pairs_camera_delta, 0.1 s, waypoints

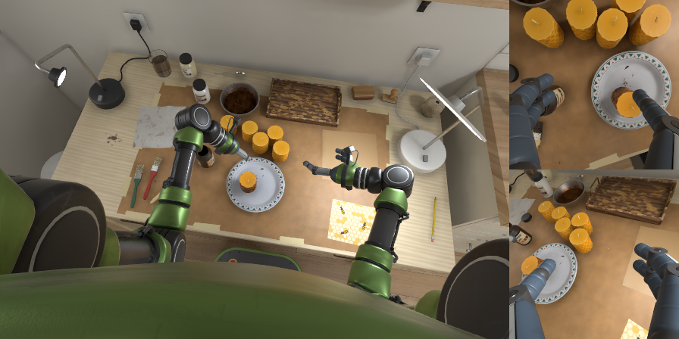R 220 -32 885, -36 -39 85, 92 -27 27, 101, tips 0 -59 146, 12 58 147, -12 58 147. L -70 -71 944, 16 9 98, 81 55 -18, 101, tips 0 59 146, 12 -58 147, -12 -58 147. Camera 1012, 0 -37 -93

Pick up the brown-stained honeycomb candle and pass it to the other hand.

R: position x=-28 y=+17 z=-4 rotation rx=+5.0 ry=-2.4 rz=-6.6 grip=+1 thumb thumb_x=+0 thumb_y=+0 thumb_z=+0 index index_x=+0 index_y=+0 index_z=+0 middle middle_x=+0 middle_y=+0 middle_z=+0 | L: position x=+11 y=+45 z=+3 rotation rx=-0.4 ry=-0.2 rz=-2.3 grip=-1 thumb thumb_x=+0 thumb_y=+0 thumb_z=+0 index index_x=+0 index_y=+0 index_z=+0 middle middle_x=+0 middle_y=+0 middle_z=+0
